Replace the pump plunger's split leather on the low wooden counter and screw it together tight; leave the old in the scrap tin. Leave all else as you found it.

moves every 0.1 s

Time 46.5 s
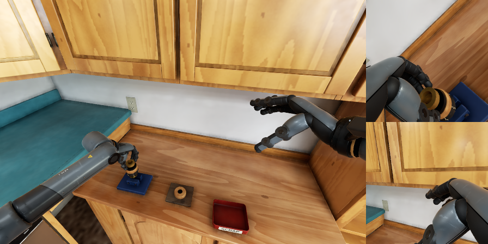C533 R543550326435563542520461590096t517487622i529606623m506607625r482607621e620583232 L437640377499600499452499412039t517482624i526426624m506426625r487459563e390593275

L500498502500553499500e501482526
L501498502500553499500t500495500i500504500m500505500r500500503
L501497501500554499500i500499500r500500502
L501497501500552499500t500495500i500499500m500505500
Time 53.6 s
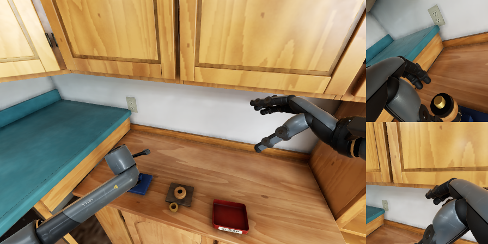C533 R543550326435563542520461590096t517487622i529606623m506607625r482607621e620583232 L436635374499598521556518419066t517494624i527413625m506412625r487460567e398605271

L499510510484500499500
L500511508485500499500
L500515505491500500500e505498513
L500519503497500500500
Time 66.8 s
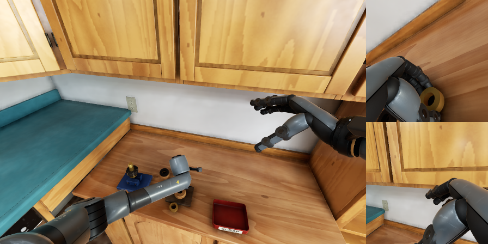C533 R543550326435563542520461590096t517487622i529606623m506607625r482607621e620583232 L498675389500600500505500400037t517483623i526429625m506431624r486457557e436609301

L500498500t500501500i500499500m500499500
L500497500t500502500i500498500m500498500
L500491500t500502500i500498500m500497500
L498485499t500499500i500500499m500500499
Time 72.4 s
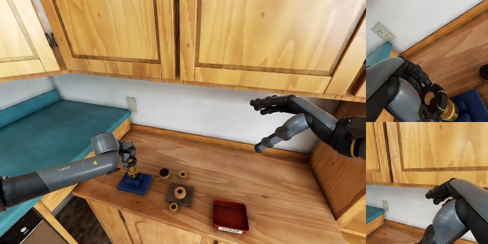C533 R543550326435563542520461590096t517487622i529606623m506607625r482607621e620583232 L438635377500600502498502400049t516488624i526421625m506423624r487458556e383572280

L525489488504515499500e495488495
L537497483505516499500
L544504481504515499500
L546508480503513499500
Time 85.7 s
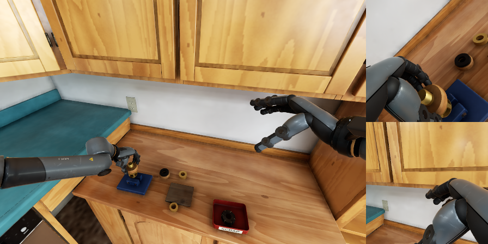C533 R543550326435563542520461590096t517487622i529606623m506607625r482607621e620583232 L437647379500600500457500410049t516488624i526422624m506424625r486458556e385557288

L500506500
L500505500
L500505500
L500506499
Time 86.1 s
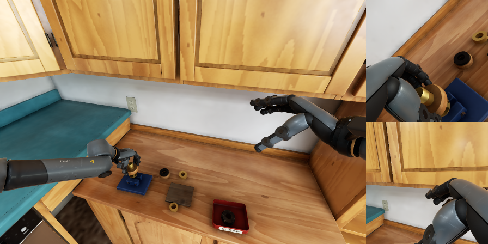C533 R543550326435563542520461590096t517487622i529606623m506607625r482607621e620583232 L437650379500600500457500410049t516488624i526422624m506424625r486458556e386559289

L500506499
L500505500e501501501
L500505500e502501504
L500505500
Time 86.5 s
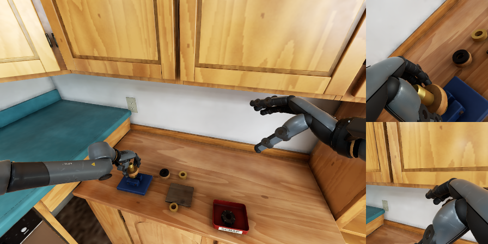C533 R543550326435563542520461590096t517487622i529606623m506607625r482607621e620583232 L437652379500600500457500410049t516488624i526421624m506424625r486458556e386560289

L500504500
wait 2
L500502500t501489499i500505500m500505499
Lt500496500i500502500m500502500
L500501500t500501500i500499500m500499500
L500500499t500501500i500499500
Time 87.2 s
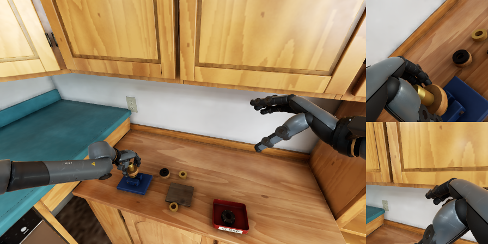C533 R543550326435563542520461590096t517487622i529606623m506607625r482607621e620583232 L437652379500600500457500410052t516490624i527420625m506423625r486458556e386560290

L500496499t500501500i500498500m500498500
L500489500t500502500i500498500m500498500
L500478500t500505500i501494500m500493500r500501502
L500471500t501506500i501493500m500490500r500501505
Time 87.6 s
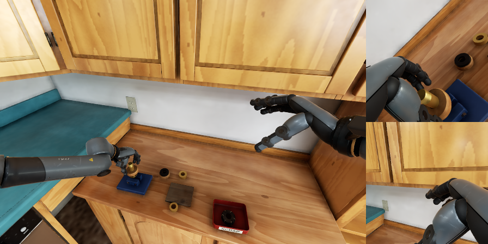C533 R543550326435563542520461590096t517487622i529606623m506607625r482607621e620583232 L437645379500600500457500410060t516493624i527416625m506418625r487458557e386557288

L500471500t501503500m500492500r500501505
L501476500501500500500t500496500i500504500m500503500r500501508
L510486501504500499500i500505500m500505500
L522495501507500497500t500495500i500505500m500505500
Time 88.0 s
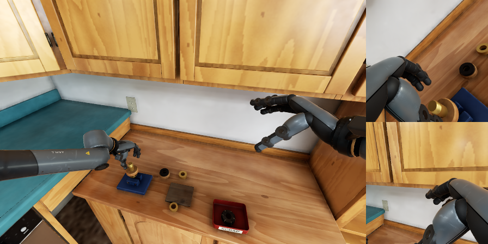C533 R543550326435563542520461590096t517487622i529606623m506607625r482607621e620583232 L439637379501600503457503410059t517492624i527417625m506417625r487460565e385551287

L534508501508501497500t500499500i500501500m500501500
L543517503508501497500t500496500i500502500m500502500
L546523504507500497500t500499500i500501500m500501500
L546524504507500497500t500498500i500502500m500502500
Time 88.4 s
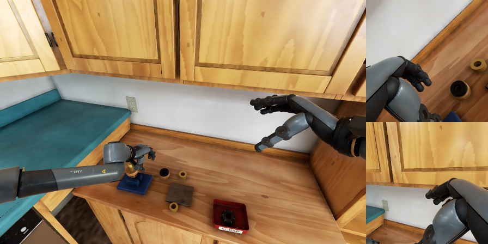C533 R543550326435563542520461590096t517487622i529606623m506607625r482607621e620583232 L459644381506599515457516411054t517489624i527419625m506419625r487459566e387567289

L545524504508500497500i500499500m500500499
L545524503508500497500i500499500
L545525503508500497500i500499500m500499500e528551501
L545524503508500497500e532548499
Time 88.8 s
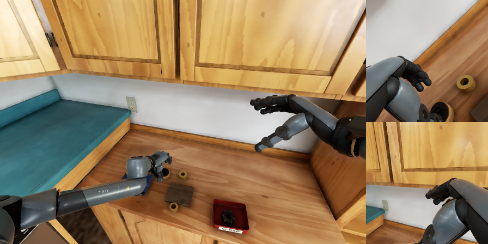C533 R543550326435564542520461590096t517487622i529606623m506607625r482607621e620583232 L478655383510596526459528413054t517489624i527418625m506419624r487459566e397590291

L544523503508500497500e536546496
L542523503508500497500e537542493
L533518502507501498500
L522512501505501499500
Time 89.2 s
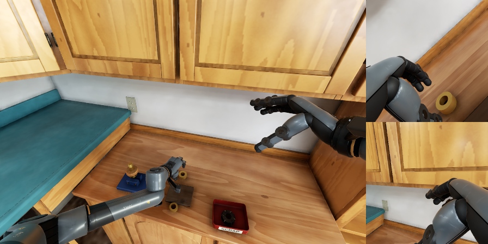C533 R543550326435563542520461590096t517487622i529606623m506607625r482607621e620583232 L494664384513593536459538417054t517488624i527418625m506418625r487459566e412607289

L511506501
L503502500
hold
hold
L501503504493499502500
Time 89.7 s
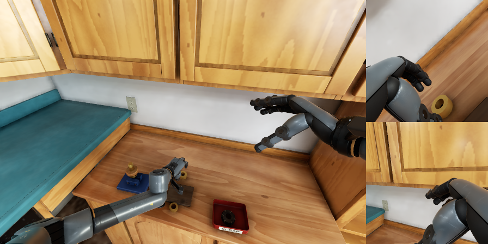C533 R543550326435563542520461590096t517487622i529606623m506607625r482607621e620583232 L496665384513592537459539417054t517488624i527418625m506418625r487459566e415610288

L502506509487499505500
L503507511484500506500
L502509510482500507500
L502508509483500507500
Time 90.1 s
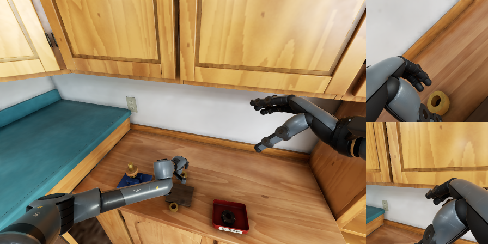C533 R543550326435563542520461590096t517487622i529606623m506607625r482607621e620583232 L497669388505599515458516411054t517488624i527418625m506418625r487459566e418600302

L502509508485499506500
L502512505490499503500
L501514503496500501500t500497500i500503500m500503500
L500510501t500495500i500505500m500505500
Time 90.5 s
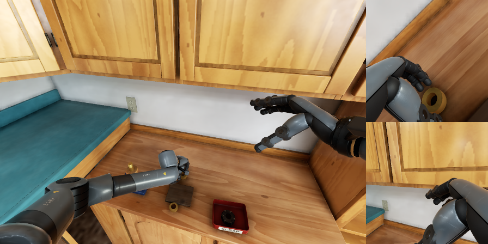C533 R543550326435563542520461590096t517487622i529606623m506607625r482607621e620583232 L497673390500600500458500409054t517488624i527418625m506418625r487459566e425597308

L500504500m500505500
L500501499t500496500i500505500m500505500
Lt500496500i500505500m500505500
Lt500496500i500505500m500505500
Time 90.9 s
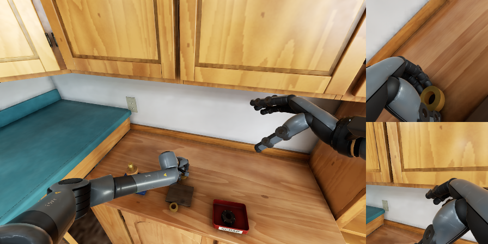C533 R543550326435563542520461590096t517487622i529606623m506607625r482607621e620583232 L498675390500600500458500409041t517483624i526425625m506425625r487459566e426598308

Lt500500499i500499500m500505500
Lt500501500i500499500m500505500
Lm500505500
Lt500497500i500502500m500501500
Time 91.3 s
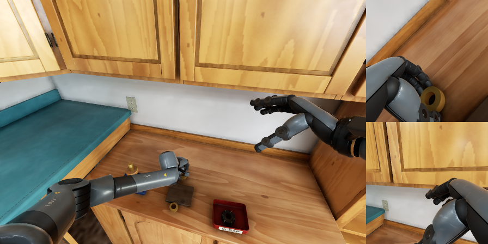C533 R543550326435563542520461590096t517487622i529606623m506607625r482607621e620583232 L498675390500600500458500409040t517484624i526424625m506431625r487459566e426598308

Lt501492499i500504499m500501499r500500499
Lr500500497
Li500504500m500503499
Lt500492499m500504499r500500497
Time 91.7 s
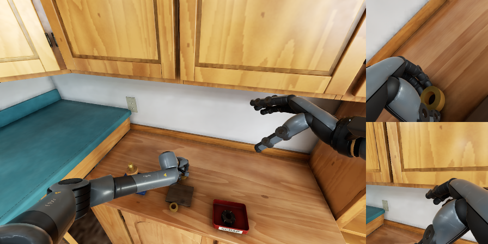C533 R543550326435563542520461590096t517487622i529606623m506607625r482607621e620583232 L498675390500600500458500409037t517482623i526426625m506430624r487459564e426598308

Lt500491499i500505500m500505499r500500497
Li500505499
Lr500500497
L500499500t501490499
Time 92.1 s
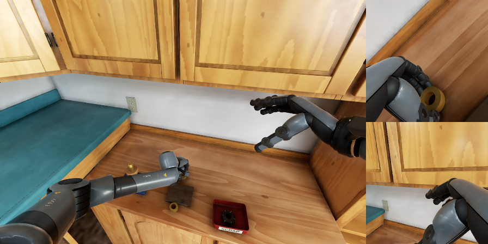C533 R543550326435563542520461590096t517487622i529606623m506607625r482607621e620583232 L498675390500600500458500409037t516482623i526427625m506431625r487459560e426598308

L500497500r500499497
L500492500
L498480499e490488504
L494468499r500499498
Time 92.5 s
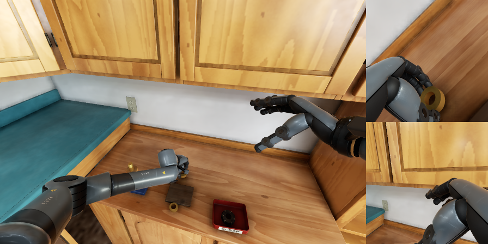C534 R543550326435563542520461590096t517487622i529606623m506607625r482607621e620583232 L497669389500600500458500409036t516482624i526426625m506431625r487458558e423596308

L484461497
L474459495t502488498i500506499m500505498r500499499
L464463493t502487498i499507499m500506498
L458469492
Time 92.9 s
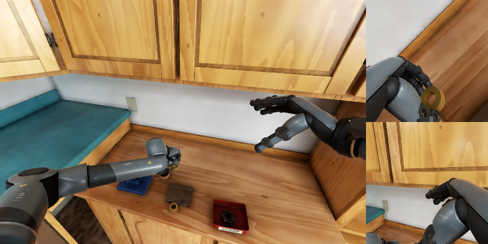C533 R543550326435563542520461590096t517487622i529606623m506607625r482607621e620583232 L485653387500600501458501409036t517481624i526427625m506431624r486457556e410586307

L455474492
L454477492
L453479491499500500500
L453479491
